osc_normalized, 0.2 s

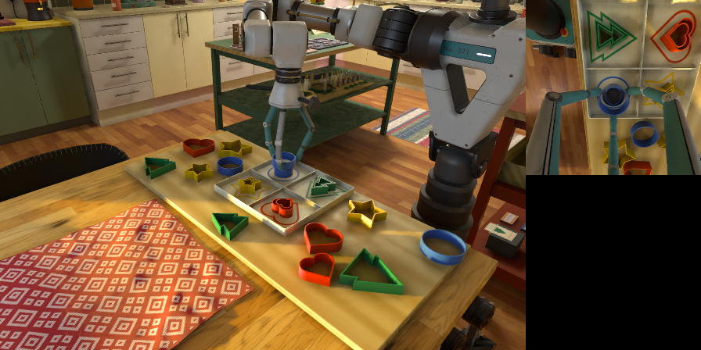R 396 -250 60, 1 0 -100, 92 -39 1, 54, tips 0 -33 199, 29 17 199, -30 17 199. Base. Camera 946 400 503, -52 -70 -50, -81 59 1

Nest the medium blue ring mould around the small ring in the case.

[-0.003, -0.001, -0.060, 0.000, 0.000, 0.000, 0.55, 0.000, 0.000, 0.000, 0.000, 0.000, 0.000, 0.000, 0.000, 0.000, 0.000, 0.000, 0.000]
